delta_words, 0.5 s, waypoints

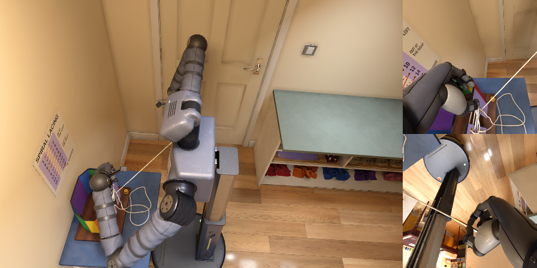R 14 1260 996, 42 20 -89, 11 96 27, 0, tips 18 37 106, 19 52 108, 7 44 67, -10 41 60, -22 40 55. L -318 1241 691, 21 96 16, 46 5 -89, 27, tips 15 -25 124, 21 -67 126, 4 -68 125, -12 -69 122, -28 -70 109. Base. Camera 1600, 6 79 61, 100 -7 0

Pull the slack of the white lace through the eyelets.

R right 95 up 61 away 87 tipnear 3 cw 3 tipright 1t500504498i501496498m500500498r500501498l500501498 L right 24 up 6 away 12 tipaway 6 ccw 10 tipleft 1 close 2t500500500i500500500m500500500r500500500l500500500 B500500500
